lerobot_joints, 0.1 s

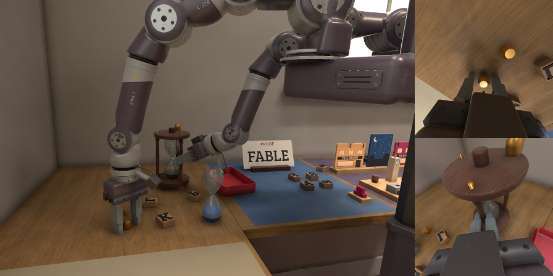R joints -56 88 15 58 40 -44 -14, 476 249 107, 79 36 -50, 41 -91 0, 12. L joints 47 78 26 60 0 16 -34, 339 491 12, 0 0 -100, 23 -97 0, 42. Torso joints 902. Base. Camera -255 704 365, 77 -60 -21, -61 -79 3
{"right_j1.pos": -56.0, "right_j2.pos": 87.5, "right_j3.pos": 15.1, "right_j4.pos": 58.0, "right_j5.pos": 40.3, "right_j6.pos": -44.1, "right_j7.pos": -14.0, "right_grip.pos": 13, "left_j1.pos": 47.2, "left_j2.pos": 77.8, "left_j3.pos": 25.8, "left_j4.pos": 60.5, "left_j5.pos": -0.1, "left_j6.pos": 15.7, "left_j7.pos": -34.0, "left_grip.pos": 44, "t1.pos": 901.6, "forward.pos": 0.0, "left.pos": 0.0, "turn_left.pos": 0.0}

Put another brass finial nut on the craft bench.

{"right_j1.pos": -55.9, "right_j2.pos": 88.0, "right_j3.pos": 14.9, "right_j4.pos": 57.5, "right_j5.pos": 40.3, "right_j6.pos": -43.8, "right_j7.pos": -14.1, "right_grip.pos": 0, "left_j1.pos": 47.3, "left_j2.pos": 76.0, "left_j3.pos": 26.4, "left_j4.pos": 61.8, "left_j5.pos": 0.0, "left_j6.pos": 15.5, "left_j7.pos": -34.1, "left_grip.pos": 44, "t1.pos": 901.4, "forward.pos": -0.2, "left.pos": 0.0, "turn_left.pos": 0.0}
